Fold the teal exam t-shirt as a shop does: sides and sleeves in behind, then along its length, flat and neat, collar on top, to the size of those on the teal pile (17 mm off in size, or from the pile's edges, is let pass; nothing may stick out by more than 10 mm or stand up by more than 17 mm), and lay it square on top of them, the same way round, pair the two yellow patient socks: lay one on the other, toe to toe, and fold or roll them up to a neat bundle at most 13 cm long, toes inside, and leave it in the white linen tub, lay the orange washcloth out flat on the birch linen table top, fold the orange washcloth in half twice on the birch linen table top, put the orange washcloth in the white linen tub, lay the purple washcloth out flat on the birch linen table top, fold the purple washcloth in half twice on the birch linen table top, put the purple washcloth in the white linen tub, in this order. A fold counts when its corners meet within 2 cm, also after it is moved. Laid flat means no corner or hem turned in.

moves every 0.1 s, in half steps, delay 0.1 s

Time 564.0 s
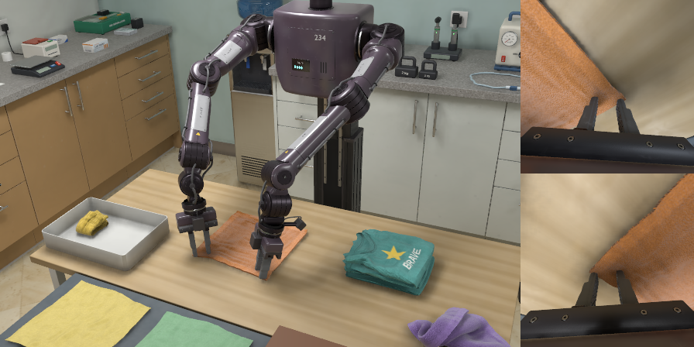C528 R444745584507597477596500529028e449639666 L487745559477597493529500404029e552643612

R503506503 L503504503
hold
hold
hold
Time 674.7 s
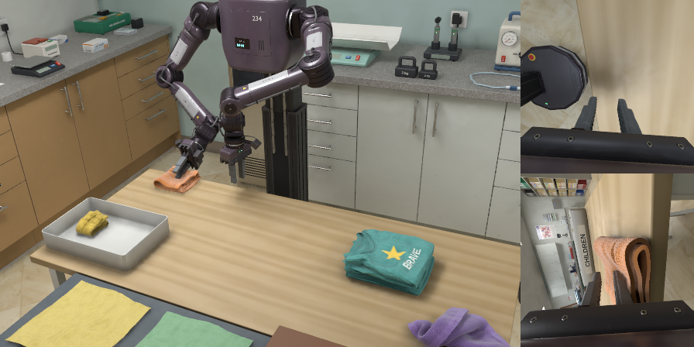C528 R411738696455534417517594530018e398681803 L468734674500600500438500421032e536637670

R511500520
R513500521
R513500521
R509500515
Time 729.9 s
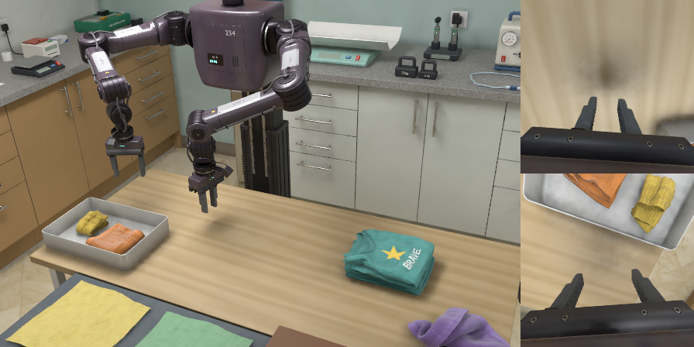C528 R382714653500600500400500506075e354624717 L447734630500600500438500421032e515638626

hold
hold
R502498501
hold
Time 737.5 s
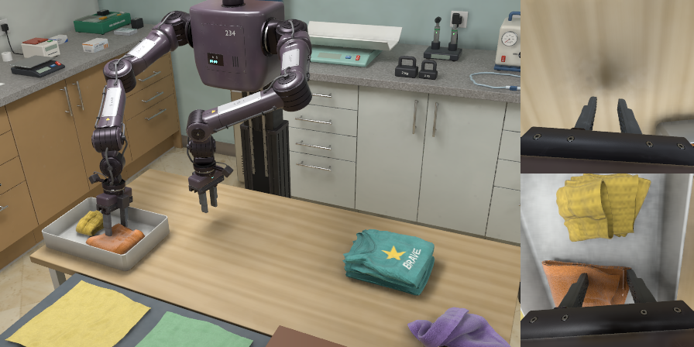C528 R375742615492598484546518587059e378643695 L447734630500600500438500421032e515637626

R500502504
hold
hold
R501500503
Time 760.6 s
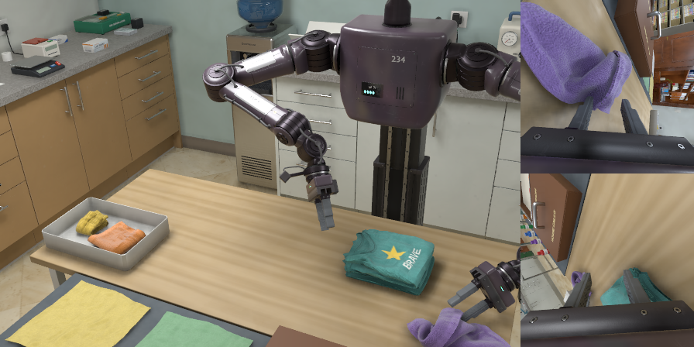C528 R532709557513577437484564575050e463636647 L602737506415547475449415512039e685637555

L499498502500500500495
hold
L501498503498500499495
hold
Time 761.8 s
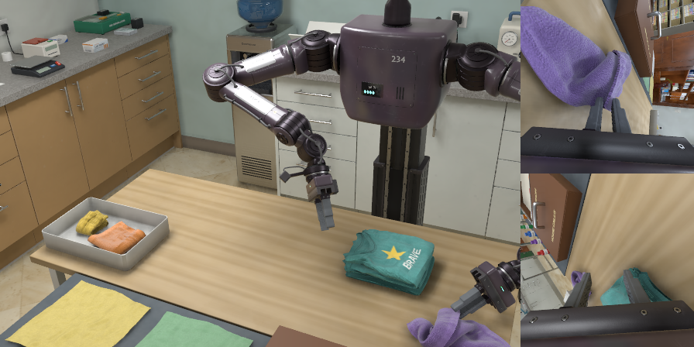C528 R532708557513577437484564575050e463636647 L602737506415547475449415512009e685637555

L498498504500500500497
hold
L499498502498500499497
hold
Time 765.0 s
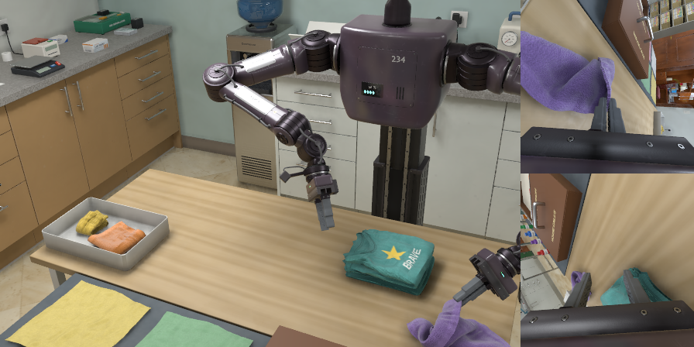C528 R532708557513577437484564575050e463636647 L602726504419551471443419517003e691630559

L494442493488502488500
L494442493485504485500
L494440493483508484500
L492436492481508483500
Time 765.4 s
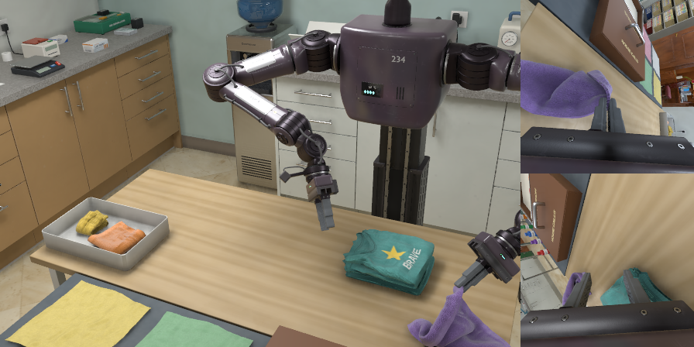C528 R532709557513577437484564575050e463636647 L601714502423555467437427526003e696625565

L492436492479508482500
L493434491480508480500
L493432491480508480500
L492430492480510480500
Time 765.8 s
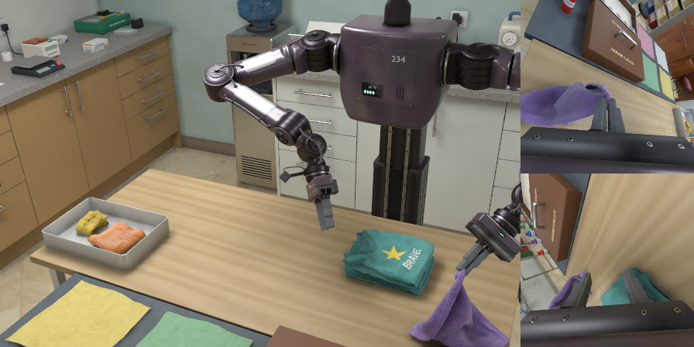C528 R532709557513577437484564575050e463636647 L600700499429560463430441540003e699623570

L494430493480510480500
L496430494480508480500
L497428497480506480500
L496426500485506480500
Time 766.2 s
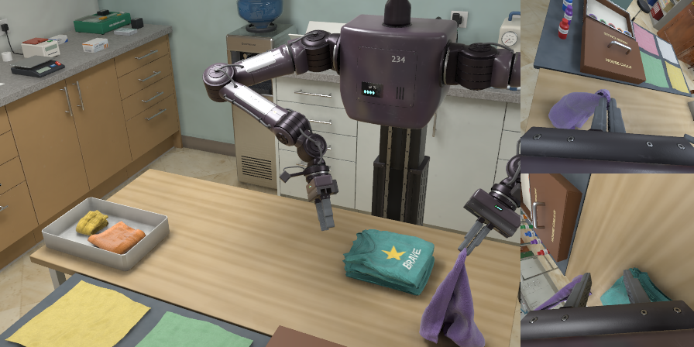C528 R532709557513577437484564575050e463636647 L598685497435564458425459552003e701621572

L494424504486506481500
L491424505486506481500
L491426507486504481500
L490428509486504481500
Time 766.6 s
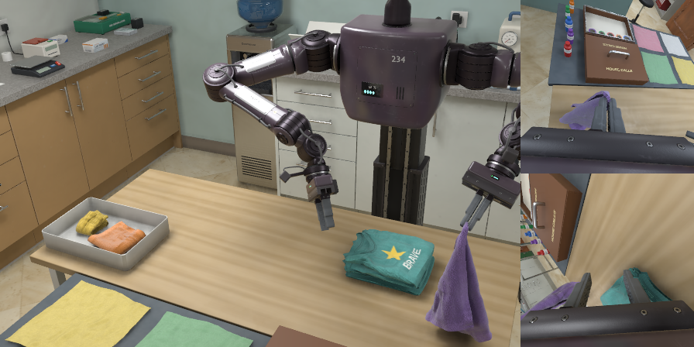C528 R532708557513577437484564575050e463636647 L597669497443568454423476560003e700620571

L489432510488504482500
L488436512491502485500
L487440516491502490500
L487444520494500493500e478480475
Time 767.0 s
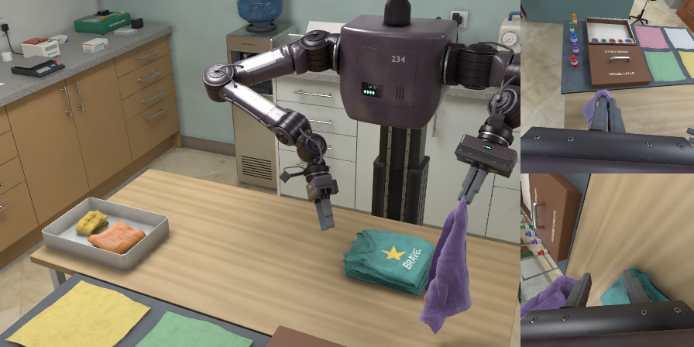C528 R532709557513577437484564575050e463636647 L596656499450570449423490563003e696618565

L485448524496498494500e478474475
L484452528
L482456531497498497500
L481462533
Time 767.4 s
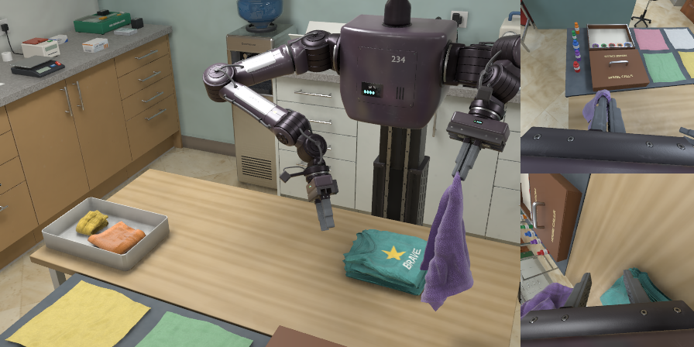C528 R532709557513577437484564575050e463636647 L592643503454571446422497563003e692614560

L484464532497500497500
L485468529
L487472525499498497500
L493484516
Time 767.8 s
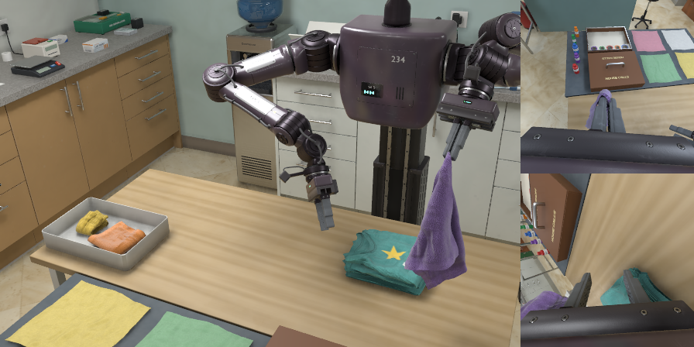C528 R532708557514577437484564575050e463636647 L589635510455571445422499562003e688610556

L497494507498500499500
hold
hold
hold
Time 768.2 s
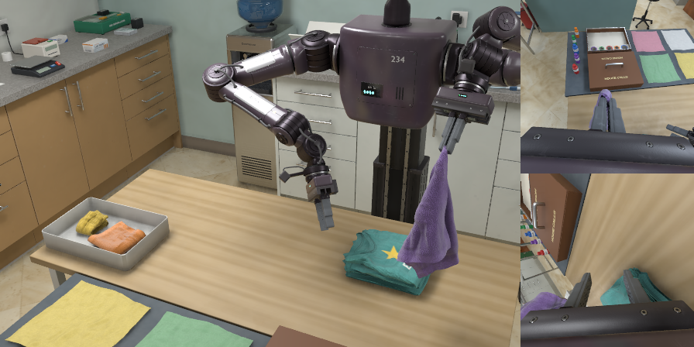C528 R532709557514577437484564575050e463636647 L587633511456571444421500562003e686608555

hold
hold
hold
hold
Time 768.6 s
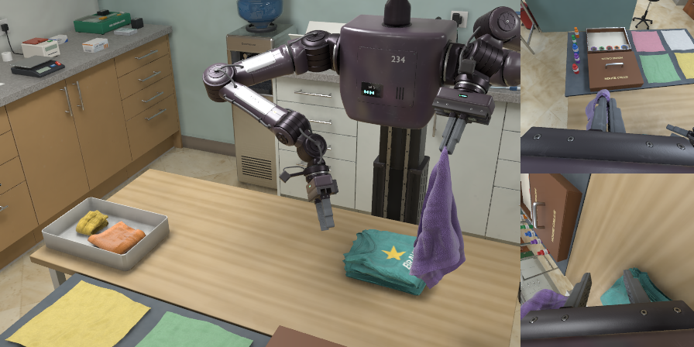C528 R532709557514577437484564575050e463636647 L588633511456571444421500562003e686608555

hold
hold
hold
hold
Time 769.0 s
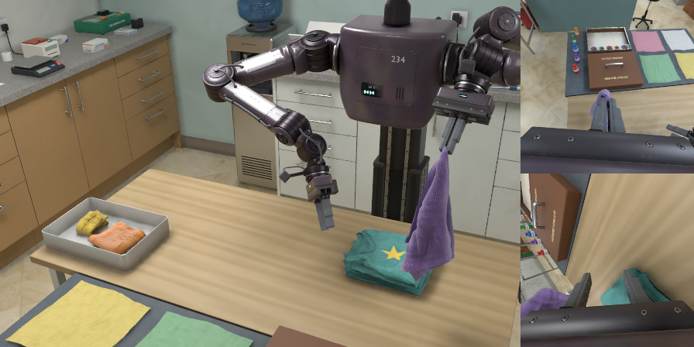C528 R532709557514577437484564575050e463636647 L588633511456571444421500562003e686608555

hold
hold
B499499500
B498495500
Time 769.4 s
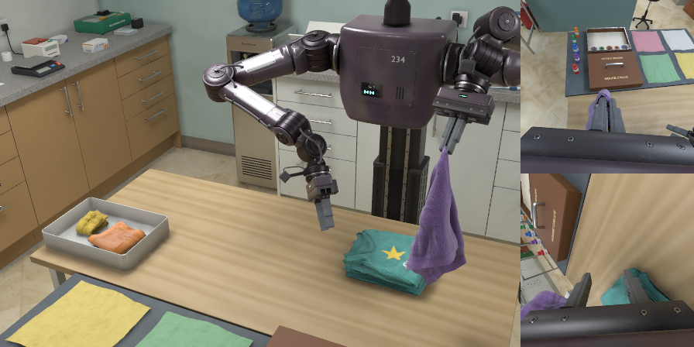C528 R532709557514577437484564575050e463636647 L588633511456571444421500562003e686608555

B496489500
B493483500
B491477500
B489471500
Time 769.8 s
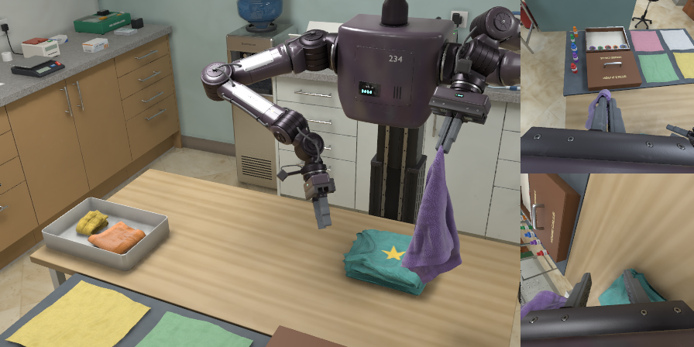C528 R530709560513577437484564575050e460636651 L585634514456571445421500562003e683608558

B487466501
B484462501
B483458500
B481454500
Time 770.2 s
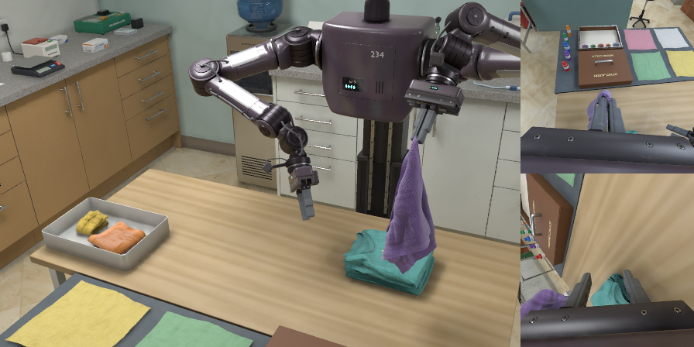C528 R519709572514577437484564575050e450636663 L575633527456571444421500562003e673608570

B480450501
B478446501
B477442500
B476439500
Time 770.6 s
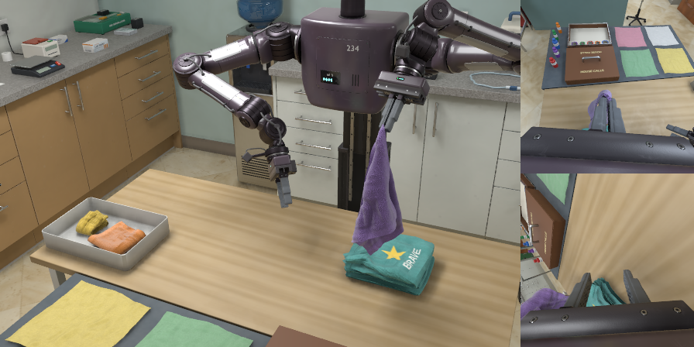C528 R505708590514577437484564575050e435636680 L560633545456571444421500562003e658608589

B475437501
B474436501
B474435501
B473434501
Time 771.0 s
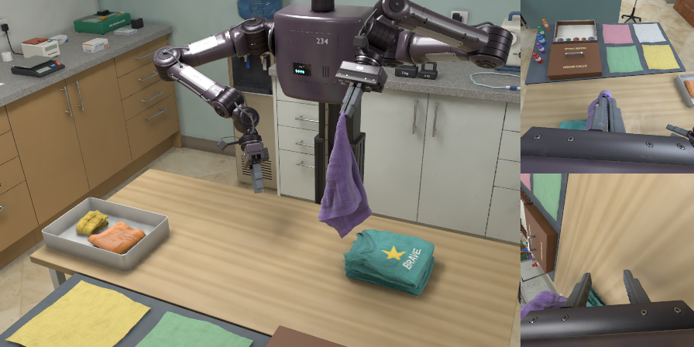C528 R485709613514577437484564575050e416636703 L541633568457571444421500561003e639608612

B473433501
B473433500
B474434500
B474435501
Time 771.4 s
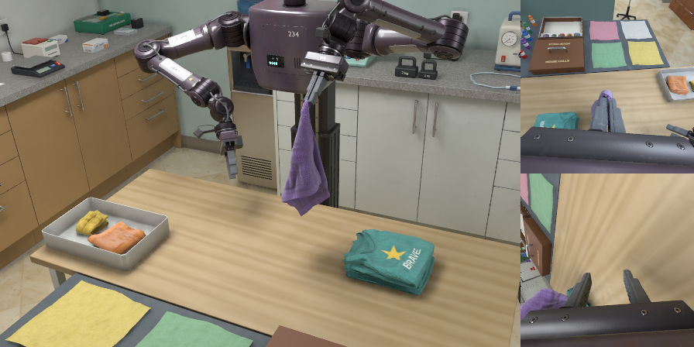C528 R465708637514577437484564575050e395636727 L521633592457571444421500561003e619608636

B474436501
B475439501
B477442500
B478445500
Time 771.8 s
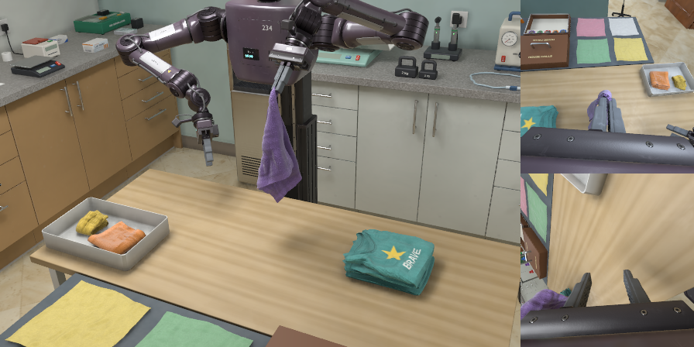C528 R445709661514577437484564575050e375636750 L501633616457571444421500561003e599608660

B479448501
B480451501
B482455500
B484460500
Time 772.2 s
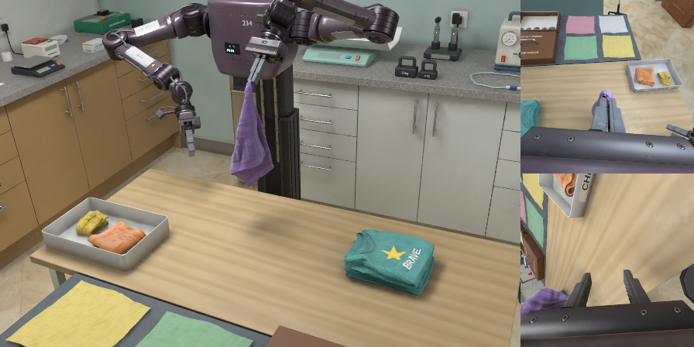C528 R429709680514577437483564575050e359636769 L484633635457571444421500561003e583608679

B486465501
B488470501
B490476500
B492481500
